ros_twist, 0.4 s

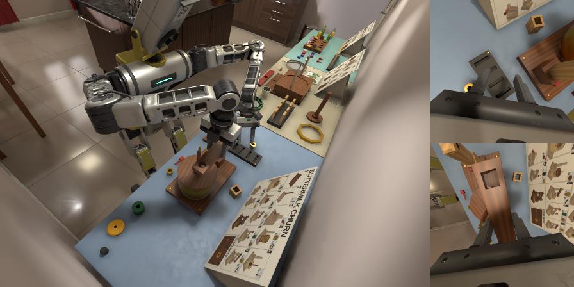R 483 -57 1074, 1 0 -100, 98 21 1, 41. L 431 213 884, 43 -28 -86, -53 -84 0, 52. Base. Camera 749 -394 1581, -42 52 -74, 68 72 12

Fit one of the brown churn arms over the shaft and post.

right_twist: {linear: {x: -0.136, y: 0.102, z: 0.061}, angular: {x: 0.00, y: 0.00, z: 0.00}}
right_gripper: {position: 0.031}
left_twist: {linear: {x: 0.000, y: 0.000, z: 0.000}, angular: {x: 0.00, y: 0.00, z: 0.00}}
left_gripper: {position: 0.052}
cmd_vel: {linear: {x: 0.000, y: 0.000}, angular: {z: 0.000}}
